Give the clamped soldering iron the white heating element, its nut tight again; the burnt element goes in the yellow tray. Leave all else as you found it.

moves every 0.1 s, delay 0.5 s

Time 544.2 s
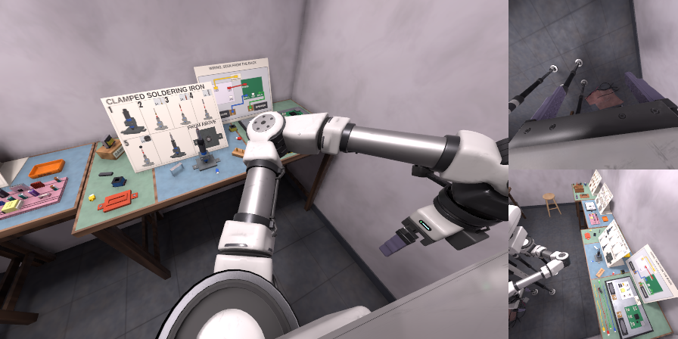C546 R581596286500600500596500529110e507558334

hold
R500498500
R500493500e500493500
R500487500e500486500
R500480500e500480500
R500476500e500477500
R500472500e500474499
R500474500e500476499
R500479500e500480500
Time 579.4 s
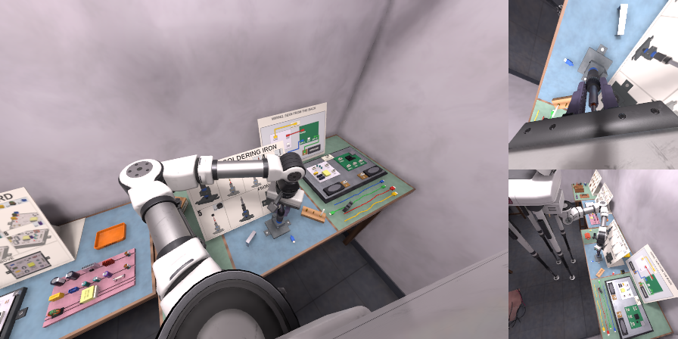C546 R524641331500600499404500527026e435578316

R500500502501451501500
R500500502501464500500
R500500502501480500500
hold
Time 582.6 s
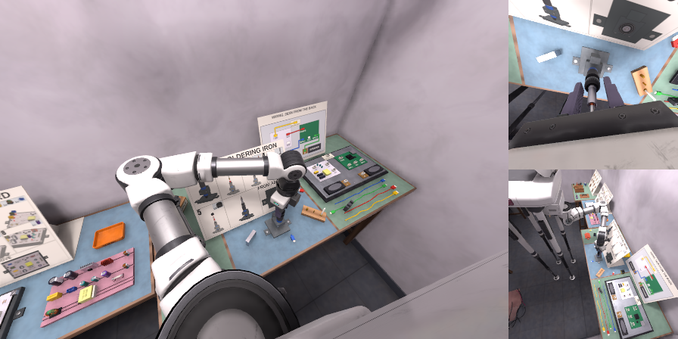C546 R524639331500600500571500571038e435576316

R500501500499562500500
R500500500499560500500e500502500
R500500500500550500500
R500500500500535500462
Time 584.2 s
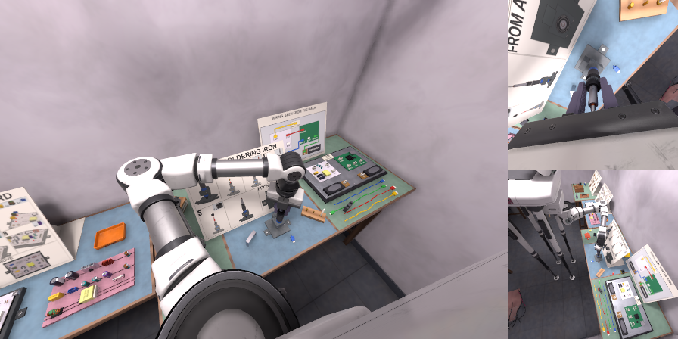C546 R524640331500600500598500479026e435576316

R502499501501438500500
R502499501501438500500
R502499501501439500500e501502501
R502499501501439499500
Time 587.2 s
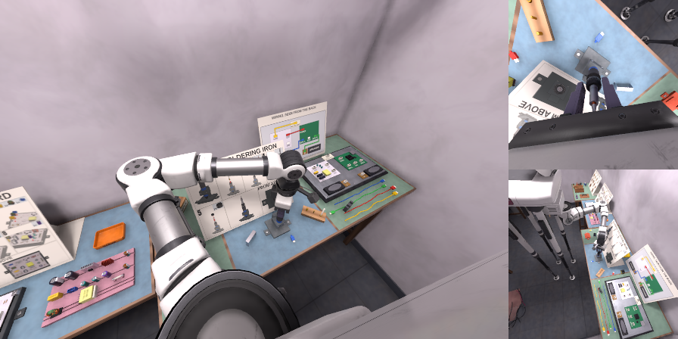C546 R524639331500600499471500404036e435576316

R500488500
hold
hold
R500500500500500500466
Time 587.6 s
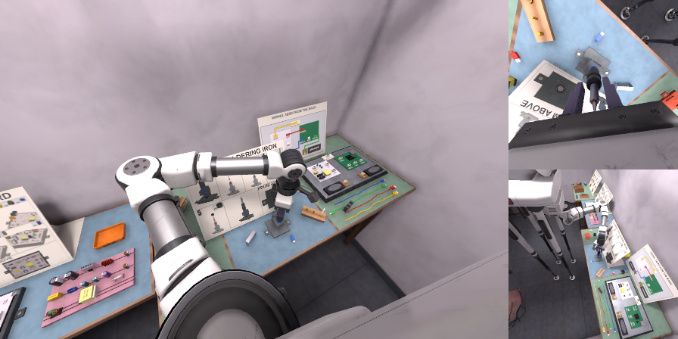C546 R524637331500600500470500404034e435575316

hold
R500500500
hold
hold
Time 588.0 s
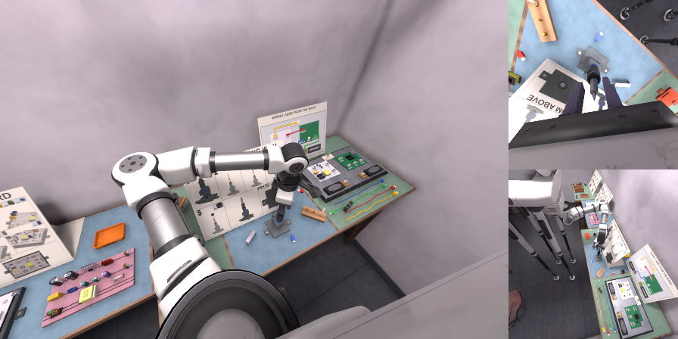C546 R524633331500600500470500405034e435573316

hold
hold
hold
R500494500
R500486500
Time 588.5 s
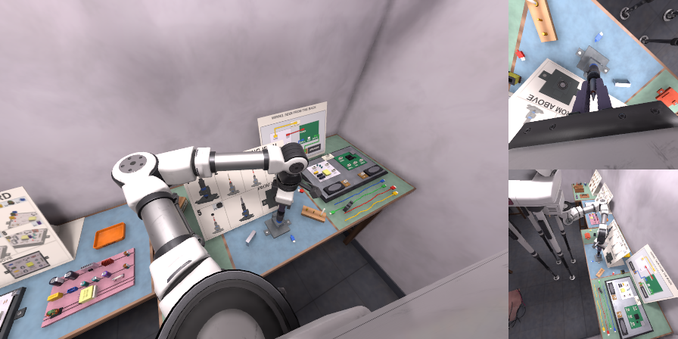C546 R524633331500600500470500405012e435573316

R500473500e500489499
R500463500e501485499
R501459500e502482499
R501462500
R500472500e502483498
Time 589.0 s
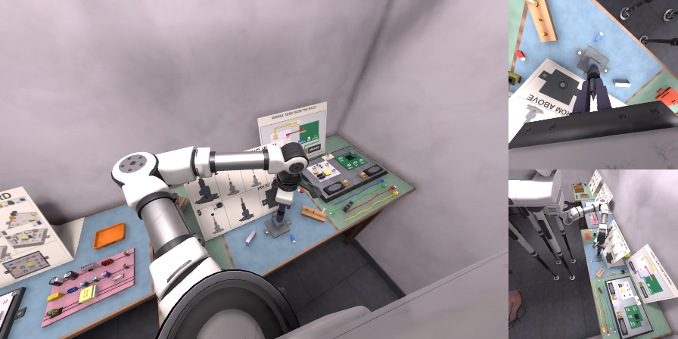C546 R524632331500600500470500405012e435572316

R500483500e499483496
R500492499e500488497
hold
hold
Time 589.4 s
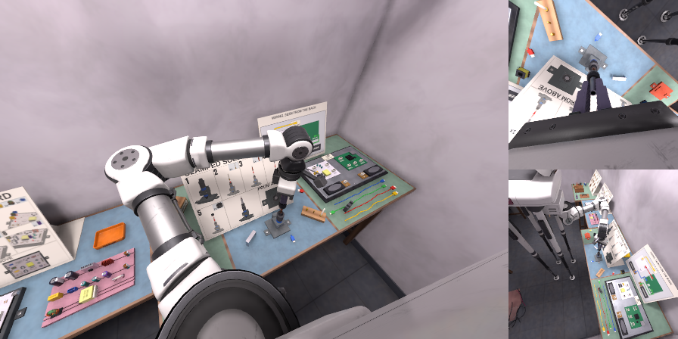C546 R524619331500600500470500404012e435567315

hold
hold
R502497500
R506493500500501500500
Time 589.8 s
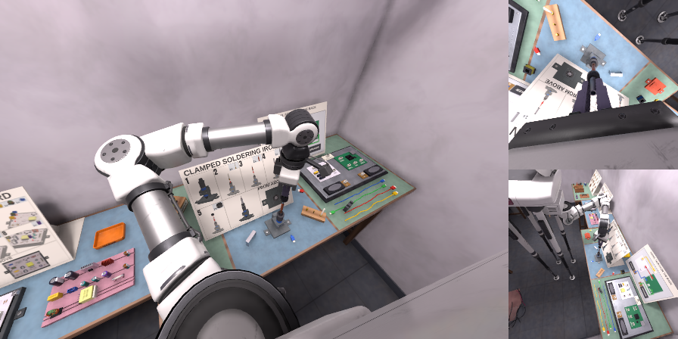C546 R524610331500600500470500405012e435560314

R516491499500502500500
R527492499500503500500
R540500498500504500500
R548510497500506500500
R549521496501507500500e544507527
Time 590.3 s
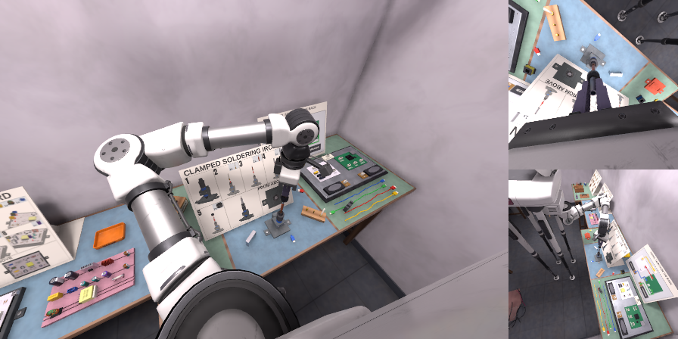C546 R524610331500600500470500405012e436560314

R545530497501508499500
R539539497500508499500
R533545498500508499500
R526550499500508500500
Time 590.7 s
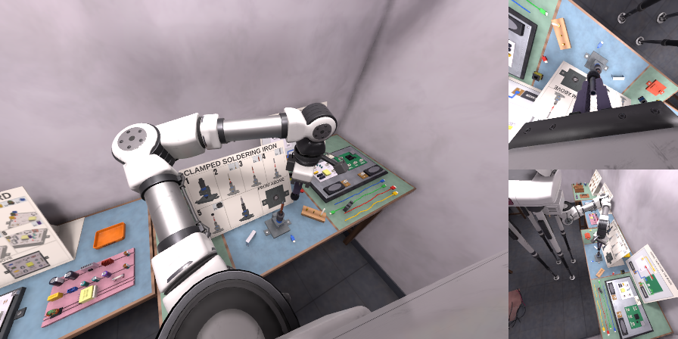C546 R534607331500600500467499406012e445556320

R520552500501508500500
R513554499501508499500
R509554499500507499500
R504551500500505500500e507531504
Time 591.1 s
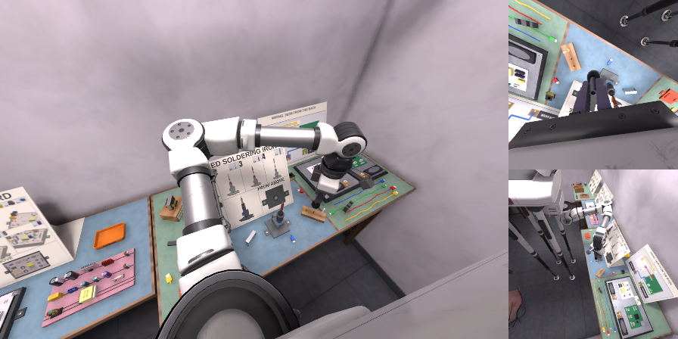C546 R553619329500600500456500410012e463561330

R502546501
R500535500
R500525500
R500515500
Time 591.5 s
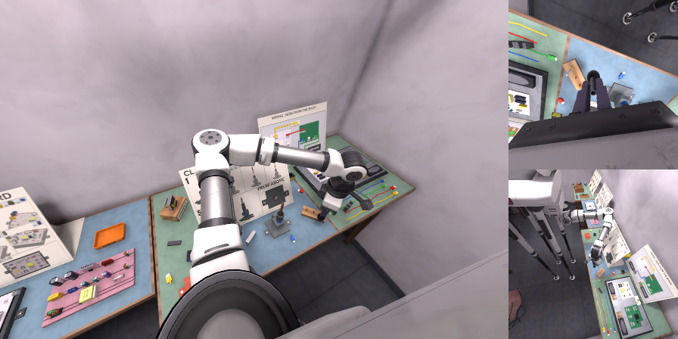C546 R562641329500600500446500416012e472571334

R500509500500501500500
R500504500
R500502500500500500522
R500501500
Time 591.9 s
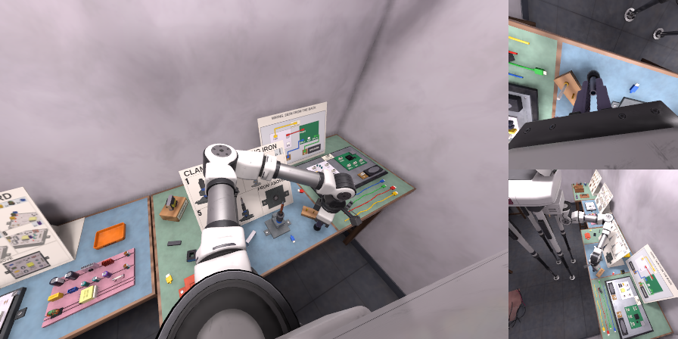C546 R563660328500600500443500418012e475582335

hold
hold
hold
R500500500
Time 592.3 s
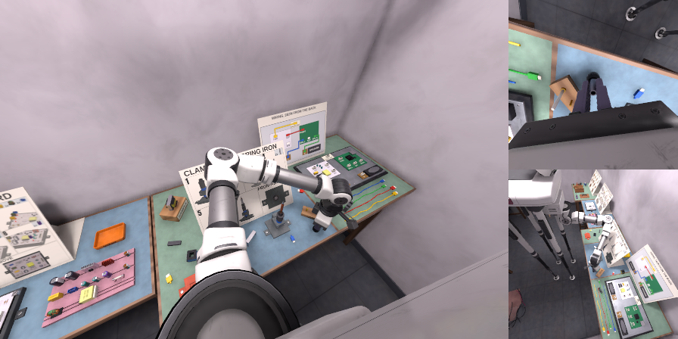C546 R563664328500600500442500419012e475585335

hold
hold
R500495500
R500488500
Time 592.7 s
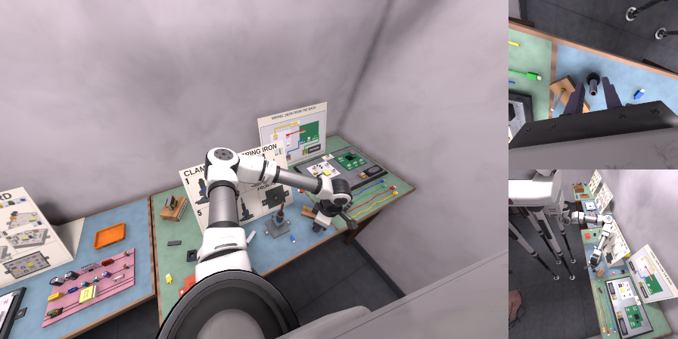C546 R563665328500600500442500418034e475585335

R500476500
R500465500500499500494
R498454500500496500500
R495448500500494500500
R488446500500493500500
R481448501499492500500
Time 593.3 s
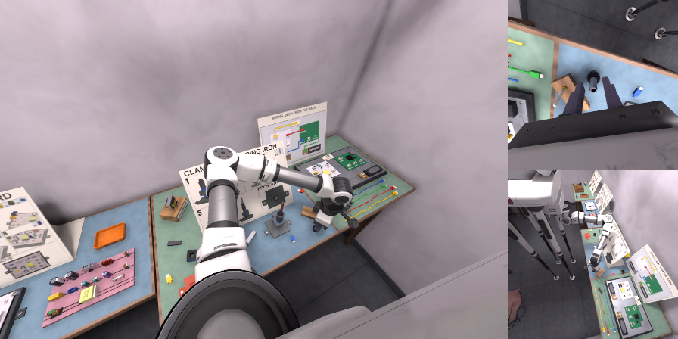C546 R563661328500600500442500418034e475584335

R473452502499491500500
R465458502500491500500
R457466503500491500500
R452474504500491500500e454491476
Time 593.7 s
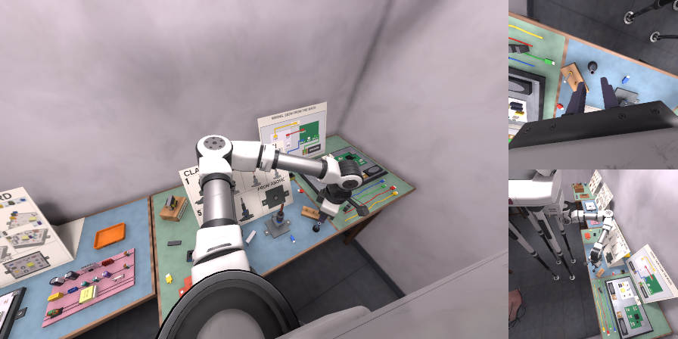C546 R562642328500600500447500415028e473574335

R449484504499492500500
R451494503499494501500
R460504502500495501500
R472512502500497500500
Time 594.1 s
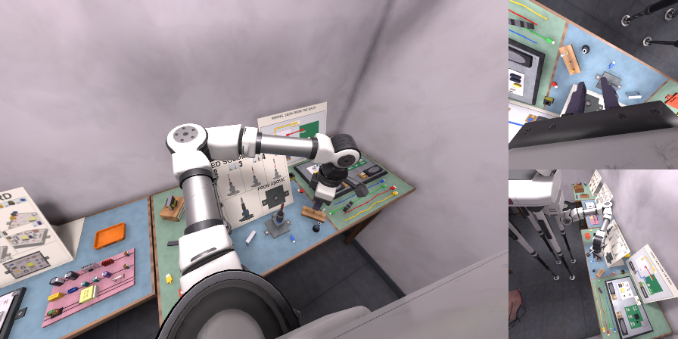C546 R547622330501600500460501408028e456562328

R485521502
R494527501500499501500
R499527500
R500523500e501514503
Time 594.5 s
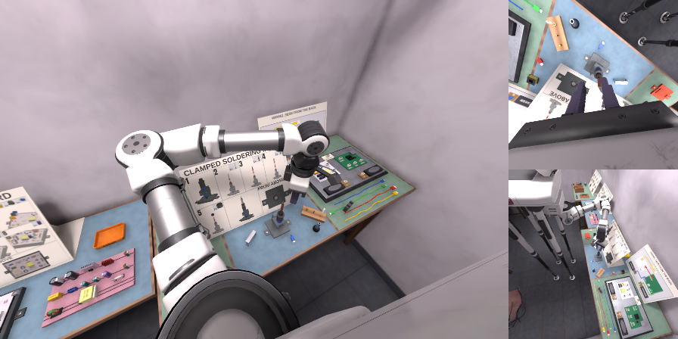C546 R529617331500600500468500405028e442561319

R500515500
R500509500
R500504500
hold
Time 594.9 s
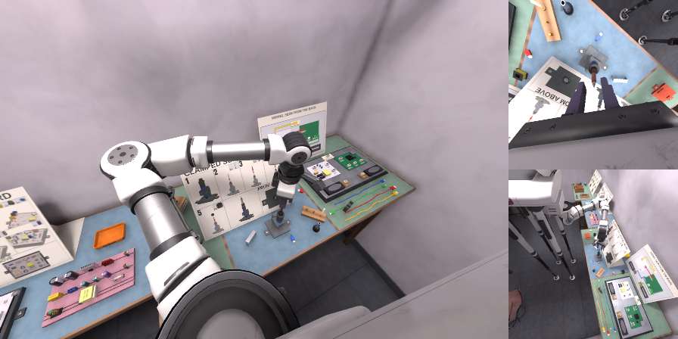C546 R524626331500600500470500404028e435565314

hold
R500500501500500500472
hold
R500500500
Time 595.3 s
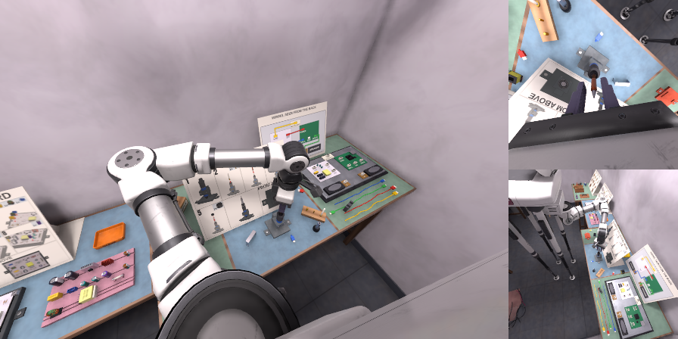C546 R524632331500600500470500404028e435569315

hold
hold
hold
hold
hold
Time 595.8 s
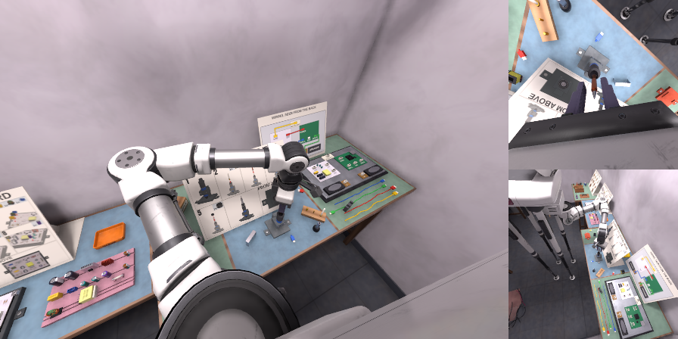C546 R524632331500600500470500404028e435569315

R500495500
R500490500
R500481500
R501475500500501500500
R505476500500502500500
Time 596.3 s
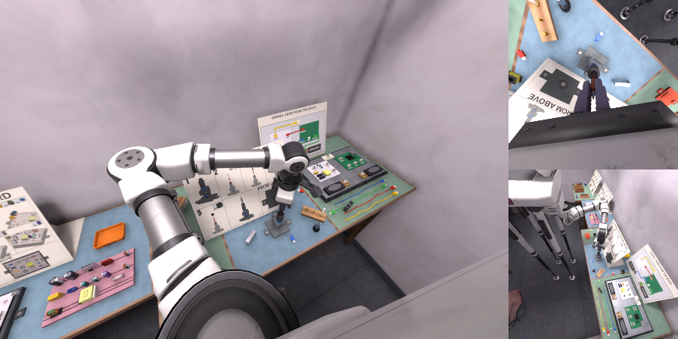C546 R524632331500600500470500404009e435569315

R512482501
R524493502499503500500
R534505502500504500500
R539520503500505500500
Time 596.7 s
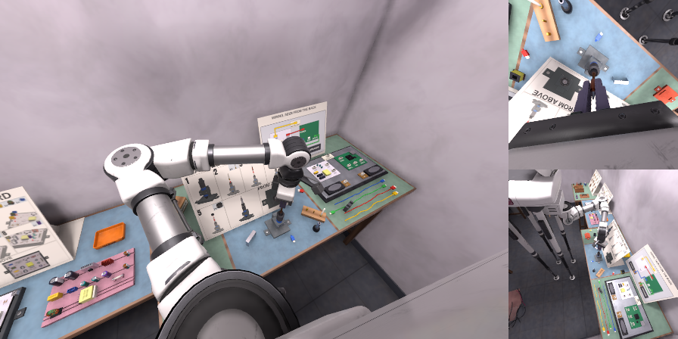C546 R524626331500600500470500404009e435567315

R537533503500506500500
R531544503500507499500e530526520
R524550502501508499500
R516554501501507499500
